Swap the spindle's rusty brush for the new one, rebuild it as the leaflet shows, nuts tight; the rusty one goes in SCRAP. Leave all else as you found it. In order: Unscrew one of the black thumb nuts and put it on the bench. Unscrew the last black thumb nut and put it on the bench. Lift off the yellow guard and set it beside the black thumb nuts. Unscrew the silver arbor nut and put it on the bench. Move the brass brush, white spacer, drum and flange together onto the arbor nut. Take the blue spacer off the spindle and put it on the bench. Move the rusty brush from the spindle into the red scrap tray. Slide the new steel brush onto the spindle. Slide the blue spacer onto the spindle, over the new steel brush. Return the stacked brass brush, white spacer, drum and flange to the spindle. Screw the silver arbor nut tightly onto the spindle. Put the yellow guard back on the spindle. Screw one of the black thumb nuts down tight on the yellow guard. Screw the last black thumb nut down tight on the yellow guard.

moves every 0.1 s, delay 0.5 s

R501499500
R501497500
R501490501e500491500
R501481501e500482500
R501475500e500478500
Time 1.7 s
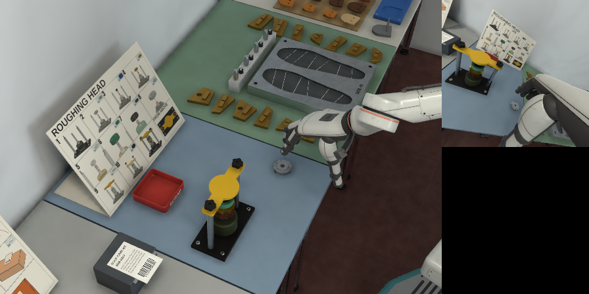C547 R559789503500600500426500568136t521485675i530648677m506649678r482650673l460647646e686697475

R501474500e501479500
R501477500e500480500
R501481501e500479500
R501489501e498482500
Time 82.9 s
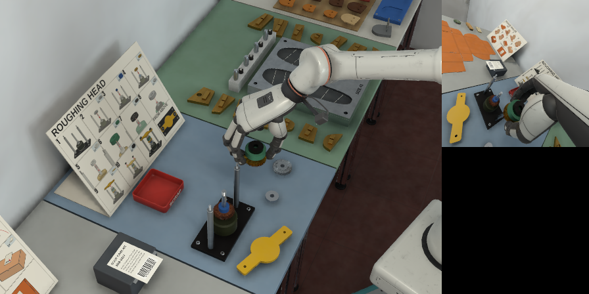C547 R525778503499600500401499490048t521532676i534603678m509602677r486560580l469559572e644682462

R506548503
R503537501501501500500
R502525500
R502512500
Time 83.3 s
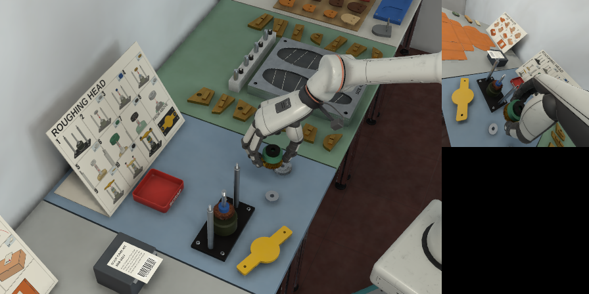C547 R536793511499600499400499493048t521532676i534603678m509602677r486560580l469559572e643683464

hold
hold
hold
hold
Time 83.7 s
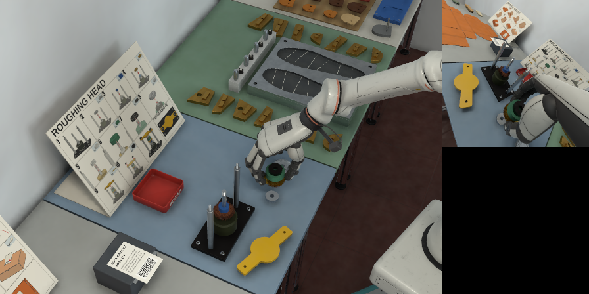C547 R539813513501600499400501494048t521532676i534603678m509602677r486560580l469559572e634684471

hold
R500499499
hold
R500499500
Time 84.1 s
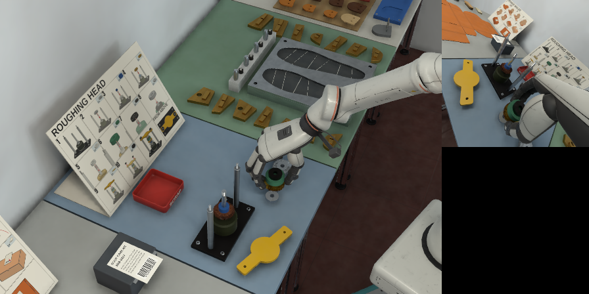C547 R539816513501600500400501494048t521532676i534603678m509602677r486560580l469559572e633684472

hold
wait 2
R501508500499498500500
R500518500499496500500
R500524500500496500500
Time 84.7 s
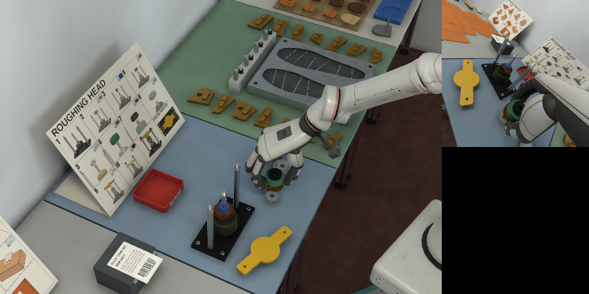C547 R539817513501600500400501494048t521532676i534603678m509602677r486560580l469559572e633684472

R501523501500498500500
R502517500
R501509500t501522495i499488498m500490498
R501502500t500507499i500496499m500497499
R501500500t500499500i500501500m500501500
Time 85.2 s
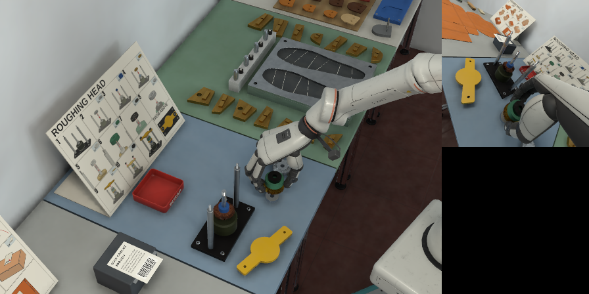C547 R539821512501600499400501491048t521532676i534603678m509602677r486560580l469559572e630686475

Rt500499500i500501500
Rt500499500i500502500m500502500
Rt500498500i500502500m500502500
Rt500494500i499506500m500506500r500499502l500499502
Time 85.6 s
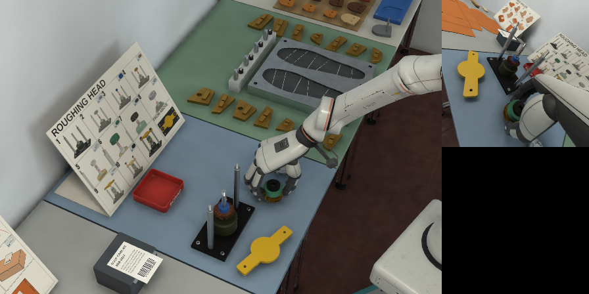C547 R539829513501600499401501489049t521532676i534603678m509602677r486560580l469559572e625688479

Rt500492500r501496504
Rt500494500i500503500r500498508l501497507
Rt500498500r500499506l501498505
R501495500r500500504l502497505
R501488500r500500503l501499506
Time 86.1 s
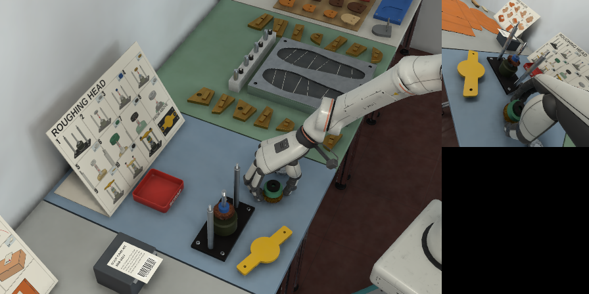C547 R539829513501600499401501489054t521529677i534605678m509605678r486560580l469559572e624688479

R501478500r500500503
R501468499t500502500i500498500m500499500r500500505l500501504
R501461500t500508500i500493500m500493500
R501457500t500512500i500488500m500488500
